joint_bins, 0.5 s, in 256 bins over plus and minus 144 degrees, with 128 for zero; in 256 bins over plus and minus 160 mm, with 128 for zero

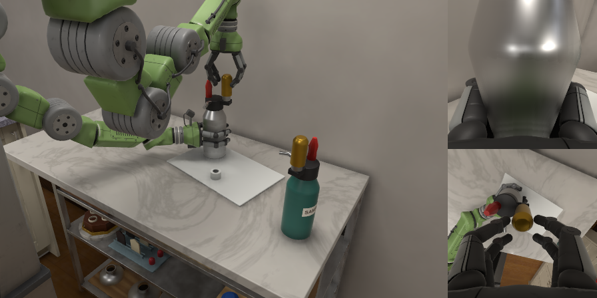R joints -9 28 80 7 115 154 -165, 596 -117 1210, 0 0 -100, 33 -95 0, 38, tips 18 -27 146, 18 27 147, -18 26 146, -18 -27 147. L joints -17 -3 43 30 132 -41 -26, 636 -101 1010, 68 -73 0, -73 -68 0, 30, tips 19 27 144, 18 -19 143, -18 -20 143, -18 19 143. Torso joints 841. Base. Camera -293 -674 1556, 74 46 -49, 54 -84 2

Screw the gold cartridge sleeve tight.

128 128 128 128 128 128 128 30 128 135 126 128 118 126 128 119 126 128 138 126 128 128 128 128 128 128 128 31 128 128 128 128 128 128 128 128 128 128 128 128 128 128 128 128
